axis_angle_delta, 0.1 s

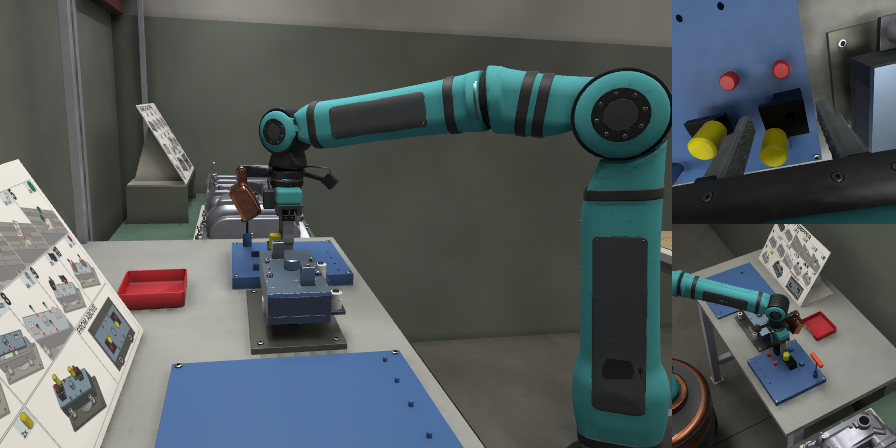R 616 -244 954, 0 0 -100, -26 96 0, 63. Camera 450 753 1241, 7 -97 -23, -100 -8 3

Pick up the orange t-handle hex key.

position: 0.2 -0.4 5.1; rotation: 0.03 0.04 1.00 2.0
